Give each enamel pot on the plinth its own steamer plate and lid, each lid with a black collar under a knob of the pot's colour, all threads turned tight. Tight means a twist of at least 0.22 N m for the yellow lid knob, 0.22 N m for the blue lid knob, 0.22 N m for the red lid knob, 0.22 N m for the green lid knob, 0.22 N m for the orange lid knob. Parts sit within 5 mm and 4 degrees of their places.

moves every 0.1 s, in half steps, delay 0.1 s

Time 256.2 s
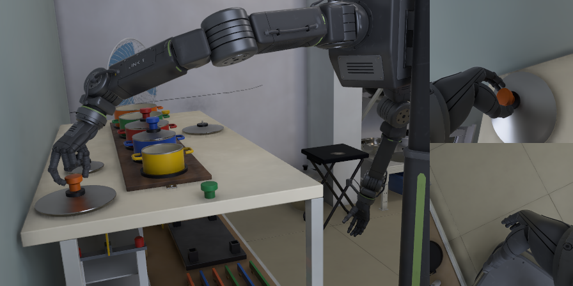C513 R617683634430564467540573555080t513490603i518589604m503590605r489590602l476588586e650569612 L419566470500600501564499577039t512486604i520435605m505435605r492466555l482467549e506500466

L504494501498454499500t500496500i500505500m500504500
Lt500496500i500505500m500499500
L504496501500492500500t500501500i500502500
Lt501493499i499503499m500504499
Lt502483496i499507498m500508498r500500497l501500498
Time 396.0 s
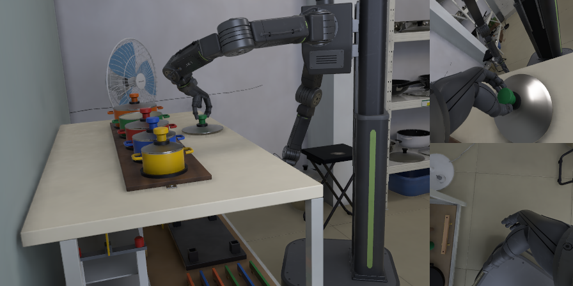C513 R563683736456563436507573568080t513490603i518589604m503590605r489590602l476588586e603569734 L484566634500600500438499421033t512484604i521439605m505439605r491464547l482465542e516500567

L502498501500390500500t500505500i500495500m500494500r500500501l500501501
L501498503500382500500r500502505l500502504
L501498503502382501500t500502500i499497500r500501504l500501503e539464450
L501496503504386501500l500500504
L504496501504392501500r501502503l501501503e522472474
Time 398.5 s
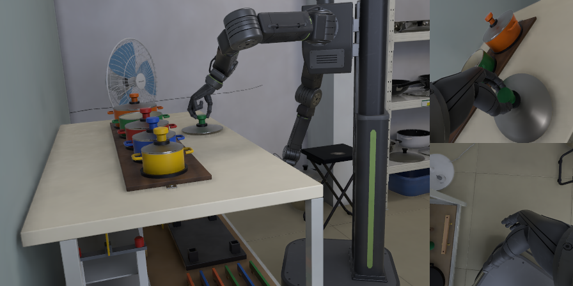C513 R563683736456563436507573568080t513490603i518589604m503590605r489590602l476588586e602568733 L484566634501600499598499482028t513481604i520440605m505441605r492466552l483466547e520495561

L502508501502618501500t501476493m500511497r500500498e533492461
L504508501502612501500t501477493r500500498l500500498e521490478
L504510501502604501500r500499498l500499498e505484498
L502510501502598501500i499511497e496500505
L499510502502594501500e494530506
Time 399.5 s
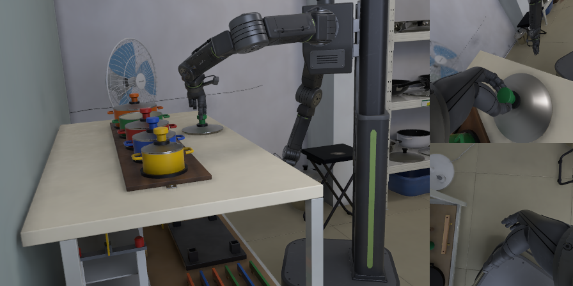C513 R563683736456563436507573568080t513490603i518589604m503590605r489590602l476588586e602569733 L484567634499600498484498401028t512481604i520441604m506441604r491465547l482465543e523498557

L506506500503608497500e456510571
L506502500503588499500t502484496i499507499m500507498
L505500498501558498500t501496500i500501500m500502500
L505498498501526498500t500501500i500499500m500499500
L503498497498484499500t500501500i500498500m500498500
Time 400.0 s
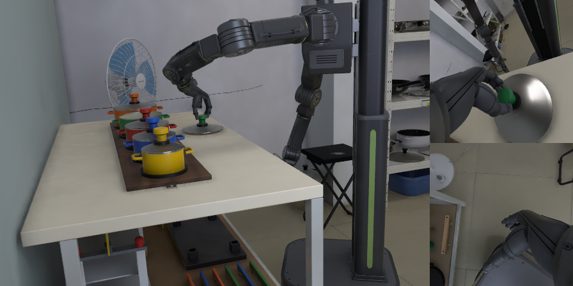C513 R563683736456563436507573568080t513490603i518589604m503590605r489590602l476588586e602569733 L484566634500600500429500430030t512483604i520440605m506441605r491465547l482465542e515501569

L503498497498448499500t500501500i500498500m500498500
L503498499500414500500t500502500i500497500m500497500e535486442
L502498501500394500500t500505500i500495500m500495500r500500501l500500501
L502498501502382501500t500504500m500494500r500501504l500502504
L502498501502380501500m500496500r500501503l500501503e543468445
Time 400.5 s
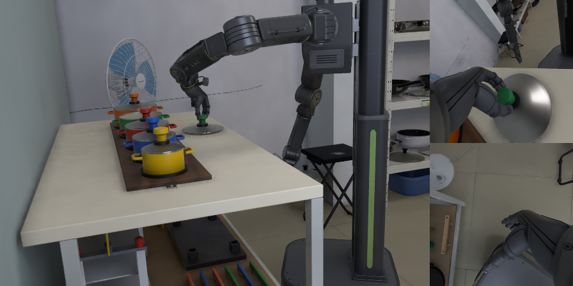C513 R563683736456563436507573568080t513490603i518589604m503590605r489590602l476588586e602569733 L484567634500600498477498403040t512488604i520435605m506435605r491465549l482465544e521498559

L502496501502386501500m500499500r500501505l501502505
L504496501502392501500i500499501
L503496503504398501500r500500504l501501503
L503496503504398501500r500500502
L501496503504396501500l500500501
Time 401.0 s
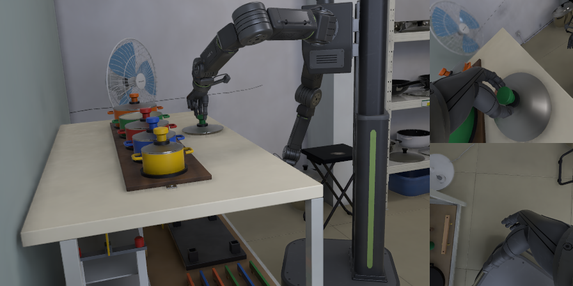C513 R563683736456563436507573568080t513490603i518589604m503590605r489590602l476588586e602569733 L484567633501600498546498411043t512489604i520433606m506433605r491466554l482467549e526492554

L497496501503388503500r500500501l500500501
L496494501502380505500
L496494501501376504500
L498496499501382504500t501495500i500505500m500504501e454518560
L500498500501394504500m500509501e450496571
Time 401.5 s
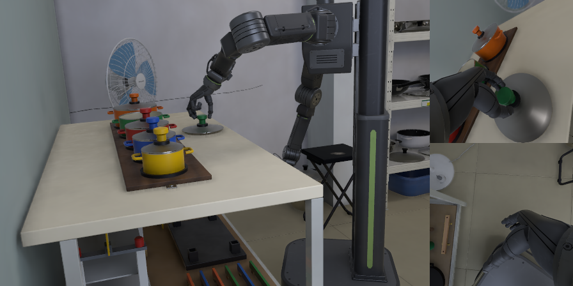C513 R563683736456564436507573568080t513490603i518589604m503590605r489590602l476588586e602569733 L484566633501600500596499473043t512488604i520433606m506434605r491466555l482467550e524497556

Re502500505 L503498499499418504500t500495500i500506500m500505500e455480567
L503496499497450501500t500496500i500506500m500506500
L503498499t500498499i500503499m500503499
Lt501489498i499506499m499507498r500500499l500500499
Lt502478494i498509497m499510496r500500497l501500498
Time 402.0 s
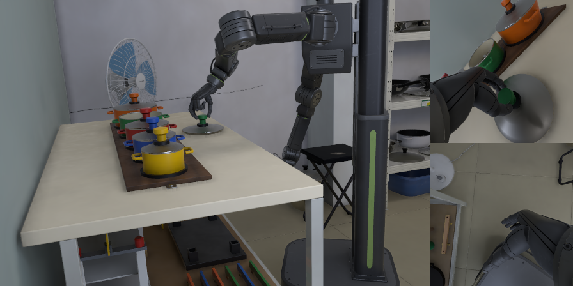C513 R563683736456563436507573568080t513490603i518589604m503590605r489590602l476588586e602569733 L484566634500600500598500517031t512484604i520440605m506441606r491466555l482467550e516496566

Lt503475493i498511497m499512496
Lt503475492i499513496m500513495l501499498
Lt502475493i499513497r500500498l501500498
L502498501500516500500r500500498e505488491
L500500500502540501500r500500498l500500498
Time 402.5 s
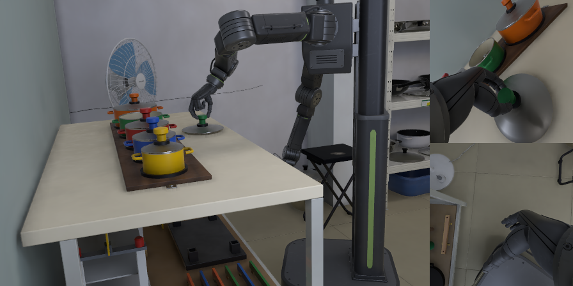C513 R563683736456563436507573568080t513490603i518589604m503590605r489590602l476588586e602568733 L484566633500600500599500516028t513482604i520441605m505442605r492466552l483467547e516495567

L500502500502572501500e529484455
L501504498500596500500t501478494i498511497m500511496r500500498l500500498
L500506500500612500500t501480494i498510497r500500498l500499498
L500506500500618500500t501481495m500510497r500499498e542500447
L502508501502618501500i499510498r500499498e534506459
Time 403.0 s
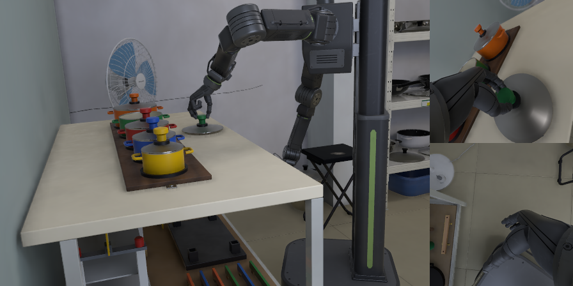C513 R563683736456563436507573568080t513490603i518589604m503590605r489590602l476588586e602568733 L484567634501600499592499461028t513482604i520441605m505442605r492466549l482467544e522492559

L503508499502612501500t501478494i499511497m499511496l500499499e520498479
L503510499504606501500t502476493i499512497m499512496r500499499e503492497
L500510500502598501500m500513496e494502506
L500510500502594501500t502476493i499513497e487522512
L502510501502600501500r500499499e483538519
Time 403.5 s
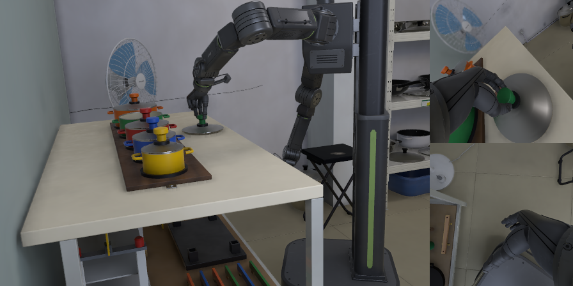C513 R563683736456563436507573568080t513490603i518589604m503590605r489590602l476588586e602568733 L484567634500600498538499407028t513482604i520441605m505442605r492465547l482465543e525491554

L504510501503610499500e474544531
L504508499503618497500e464542547
L506506500503622497500e457534561
L506504500503614497500
L505504498501602498500t501478493i498511497m499511496
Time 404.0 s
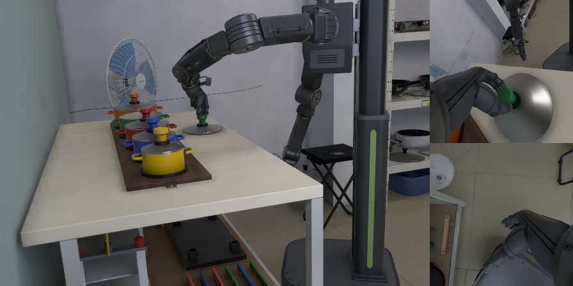C513 R563683736456563436507573568080t513490603i518589604m503590605r489590602l476588586e602569732 L484567634499600499461499408028t513482604i521441605m506442605r492464547l482465543e520498561

L503500497501576498500t500489498i499505499m500506499
L503498497501548498500t501500500i500499500m501500500
L501496496501508498500t500501500m500499500
L503496497500468500500t500501500i500498500m500499500e510492476
L505498498500432500500t500502500i500498500m500498500
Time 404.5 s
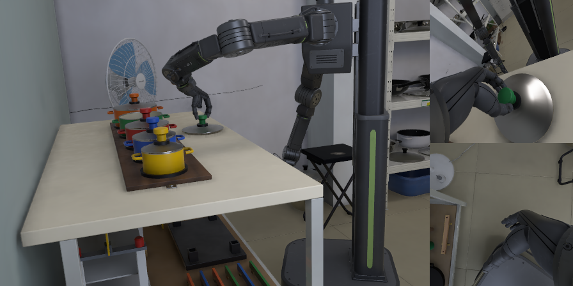C513 R563683736456563436507573568080t513490603i518589604m503590605r489590602l476588586e602569733 L484566634500600500429500429032t513484604i521439605m506440605r492464547l482465543e515501570

L504498499500404500500t500503500i500497500m500497500
L504498499500388500500t500505500i500495500m500493499r500501501l500501502e544478435
L502498501500380500500t500503500r500502505l500501504
L500498500502382501500i499497500m500497500r500501504l500501503
L502498501504388501500r500502504
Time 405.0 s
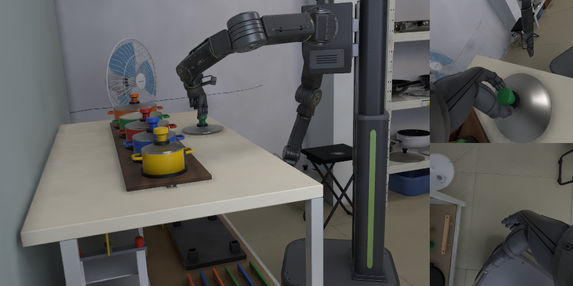C513 R563683736456563436507573568080t513490603i518589604m503590605r489590602l476588586e602568733 L484567634500600498493498400042t513488604i521434605m506433605r492465550l482466545e522497558

L503496503504394501500r500501504l501501503e521480476
L505496504504396499500r500501504e517506481
L503496503504394501500r500499503
L497496501503388503500r500500501l500500501
L494494500502382505500r500500501l500500501
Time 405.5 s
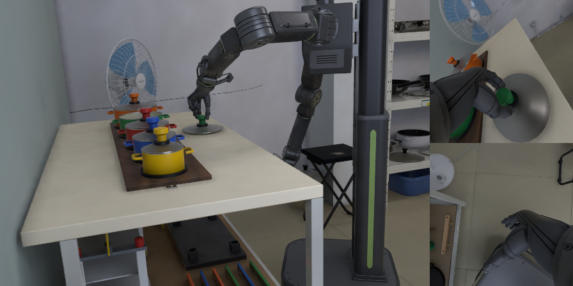C513 R563683736456563436507573568080t513490603i518589604m503590605r489590602l476588586e602568733 L485567634501600498564498423042t513489604i520434605m506434605r492466555l482467549e527495552

L494494500502378505500e468526537
L496494501502378505500t500498500i500502500m500502500e455514556
L500496500501388503500t500495500i500505500m500505500e449504567
L503498499499404502500t500495500e450490571
L503498499499434502500t500495500i500505500m500505500
